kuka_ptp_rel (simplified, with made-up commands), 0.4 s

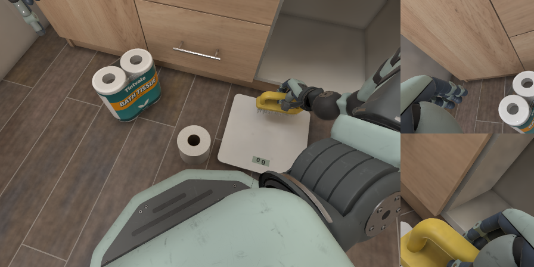R joints 143 58 -48 125 -46 34 -50, 346 -453 161, 28 16 -95, 82 -55 15, 9, tips 12 26 104, 17 51 106, 3 45 105, -11 43 102. L joints 155 11 46 90 43 -33 -3, 524 52 523, -8 -16 -98, -100 3 8, 81, tips 13 10 103, 18 -89 104, 3 -89 105, -11 -90 102. Torso joints 53. Camera 105 -30 764, 37 -20 -91, -47 -88 0

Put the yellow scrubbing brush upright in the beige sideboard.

R: PTP_REL {A1 0.10, A2 -3.43, A3 -1.97, A4 -16.66, A5 5.35, A6 -12.30, A7 16.72}
R: GRIP(0.0)
